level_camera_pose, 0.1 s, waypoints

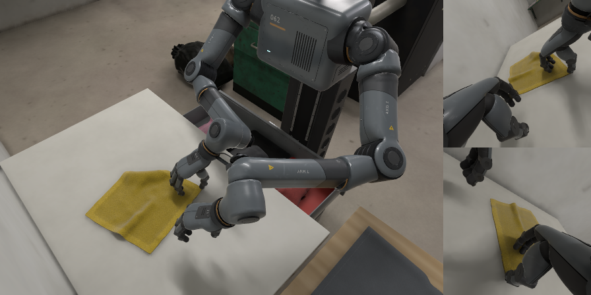R -93 805 564, -2 100 -1, -97 -2 -26, 46, tips 17 15 124, 26 78 125, 6 78 125, -15 78 121. L -51 733 385, -1 100 0, 97 1 -24, 46, tips 17 -15 123, 26 -78 124, 6 -78 124, -15 -78 121. Base. Camera 953, 0 74 67, 100 0 0
R477701391498600499403498474046t500500500i500500500m500500500r500500500 L487683346499600500597501476046t500500500i500500500m500500500r500500500 B500500500

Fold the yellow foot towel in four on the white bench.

R477702391498600499404498473046t500501500m500498500 Lm500501500
